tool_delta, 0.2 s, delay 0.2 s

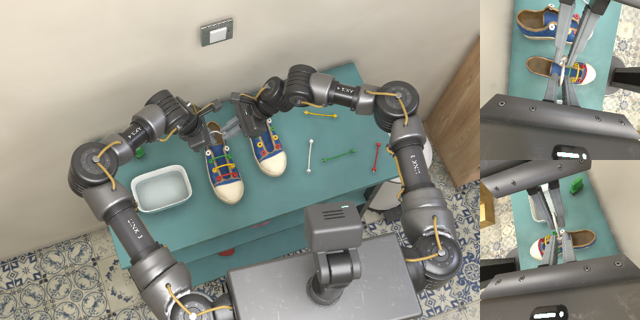R 11 1684 783, -64 75 -17, -26 0 96, 10. L -32 1693 770, 39 91 13, 27 2 -96, 10. Base. Camera 2674, 3 92 38, 100 -3 0

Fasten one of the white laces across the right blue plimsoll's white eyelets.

R478500523500507500515 L508500478497510499490 B500500500
